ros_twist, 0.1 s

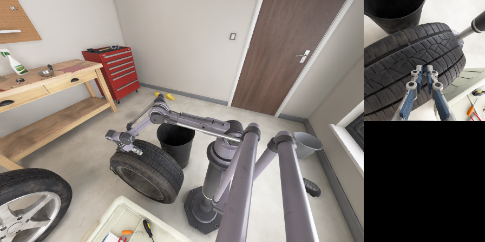R 522 73 686, -31 -33 -89, -87 47 13, 9. Camera 36 403 1396, 33 -69 -64, -90 -43 0

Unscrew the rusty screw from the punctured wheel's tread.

twist: {linear: {x: 0.005, y: 0.003, z: -0.012}, angular: {x: 0.00, y: 0.00, z: 0.00}}
gripper: {position: 0.010}
